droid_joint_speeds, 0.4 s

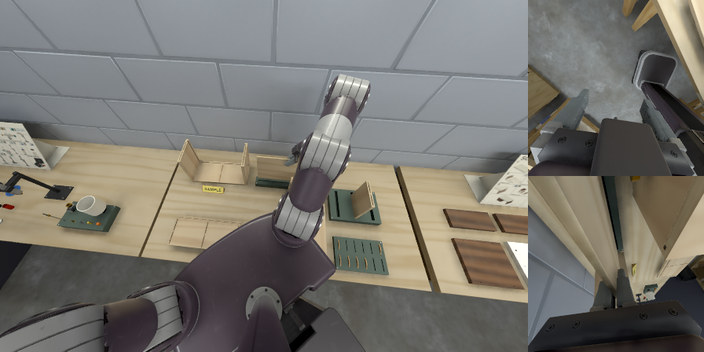R joints 59 42 21 102 -125 -41 21, 331 -409 1019, 38 43 -82, -76 65 -1, 10. L joints 81 9 34 119 0 19 -81, 104 461 1080, 0 0 -100, 1 -100 0, 94. Torso joints 875. Base. Head -34 60. Camera -4 -39 1734, 41 -28 -87, -57 -82 0

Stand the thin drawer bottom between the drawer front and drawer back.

[-0.19, -0.34, -0.40, -0.01, -0.41, -0.43, 0.85, 1.00, 0.00, -0.01, 0.00, 0.01, 0.00, 0.00, 0.00, 0.00, 0.000, 0.000, 0.000, 0.000, 0.00, 0.00]
